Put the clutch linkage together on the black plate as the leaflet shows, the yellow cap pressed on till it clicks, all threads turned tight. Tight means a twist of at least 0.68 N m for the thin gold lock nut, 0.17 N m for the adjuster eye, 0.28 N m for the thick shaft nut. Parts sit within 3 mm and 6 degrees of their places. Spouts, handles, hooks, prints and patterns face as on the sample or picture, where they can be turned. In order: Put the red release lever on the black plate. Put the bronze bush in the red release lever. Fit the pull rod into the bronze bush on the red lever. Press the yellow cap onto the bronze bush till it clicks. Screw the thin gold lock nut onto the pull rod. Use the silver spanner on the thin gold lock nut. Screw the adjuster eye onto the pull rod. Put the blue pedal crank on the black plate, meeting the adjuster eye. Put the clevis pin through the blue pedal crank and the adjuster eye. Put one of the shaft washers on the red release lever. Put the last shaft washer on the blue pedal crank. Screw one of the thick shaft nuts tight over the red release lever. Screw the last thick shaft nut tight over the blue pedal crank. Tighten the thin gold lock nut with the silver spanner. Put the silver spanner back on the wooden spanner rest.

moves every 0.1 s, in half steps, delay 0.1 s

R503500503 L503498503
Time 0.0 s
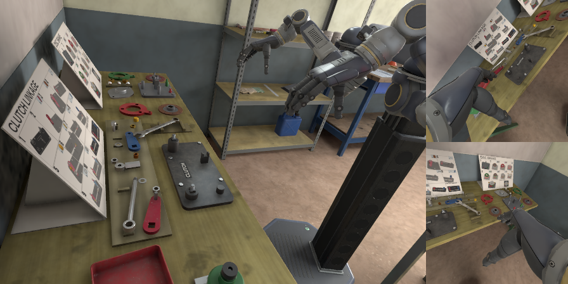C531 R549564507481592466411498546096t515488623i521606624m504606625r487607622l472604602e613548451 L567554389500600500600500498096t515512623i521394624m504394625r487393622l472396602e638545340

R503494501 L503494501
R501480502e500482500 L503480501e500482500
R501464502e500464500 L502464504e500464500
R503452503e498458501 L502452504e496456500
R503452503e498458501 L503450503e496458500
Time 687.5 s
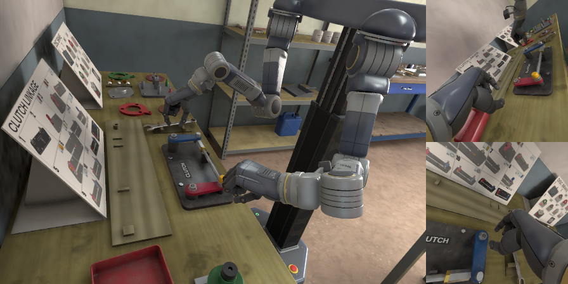C531 R483606450500600500400500498014t515527625i515568626m506543575r490540566l479539559e567594486 L527600364461588526574547451013t515473624i516434625m506457574r490460566l479461560e608595391

Rt500467499i506529499m498542547
Rt501469497i505525497m499555539
Ri506517496m502549518
Ri504509498m502528503
Rm502513499
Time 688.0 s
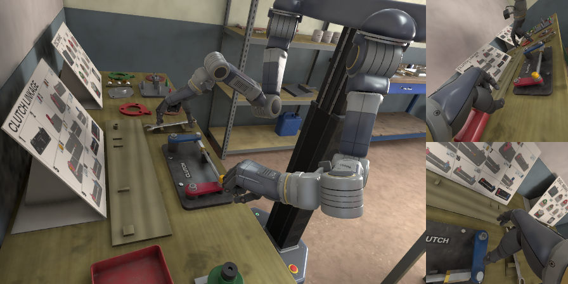C531 R483606450500600500400500498096t515489623i523605624m506601626r490540566l479539559e567594486 L527601364461588526574547451013t515473624i516434625m506457574r490460566l479461560e608595391

hold
R502500504500498500500t500508501i500487501m500490500 L506494504
R500500506500494500500t500511501i500485501m500488500 L518488506
R499502513498486501500t500514501i500487500m500488500 L536476509
R498504520498478501500t499513500i500489500m500488500 L555464514
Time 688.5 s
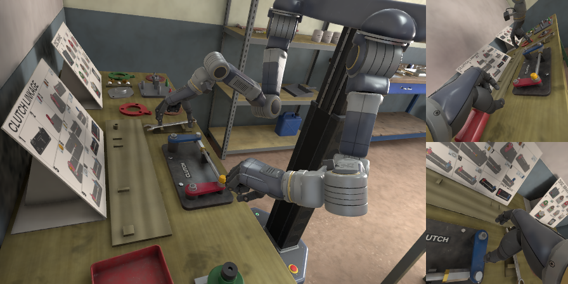C531 R483607451500600500400500493080t515498624i524592625m506594625r490540566l479539559e567595488 L531598365461588526574547451013t515473624i516434625m506457574r490460566l479461560e609596392

R497506525498472501500t500512500i500487500m500488500 L570452519
R497506529500466500500t500513500i500487500m500488500 L582446520e525502507
R495504530500464500500t500513500i500488500m500488500 L584446520e539498499
R495502530497464499500t500511500i500489500m500488500 L577448518e548492491
R497500529497464499500t500510500i500495500m500489500 L563458515e547490489
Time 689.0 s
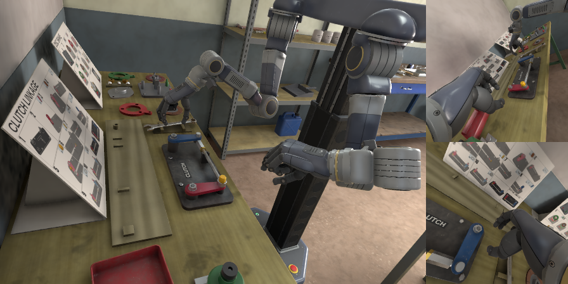C531 R481608458501600499407500463043t515517624i524574625m506576625r490540566l479539559e565597494 L551584370461588525574547451013t515473624i516434625m506457574r490460566l479461560e618596395

R498500531498462501500t500503500i500496500m500495500 L546472511502502499500e537490491
R496500532498462501500t500503500i500498500m500497500 L527484508e523492493
R494500533500464500500t500499500i500499500 L510492504
R495498530500464500500t500506499i500497499m500496499r500500499
R495500530498464501500t500503500i500499500m500499500r499500500
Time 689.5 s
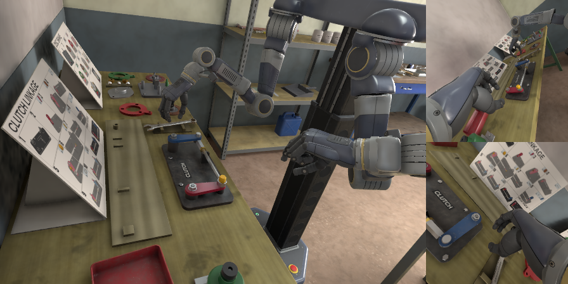C531 R480608466501600499426500433032t515522624i524569625m506569625r490540566l479539559e561598497 L558580371461588526573547451013t515473624i516434625m506457574r490460566l479461560e623595393

R496500532497464499500t500506499i500497500m500497499r500500499e472492490
R496498532499462498500t500500501i500501500m500501500r500500501 L502498504
R496498532500462500500t500499500i500501500
R496500532498464501500
R498500531498464501500
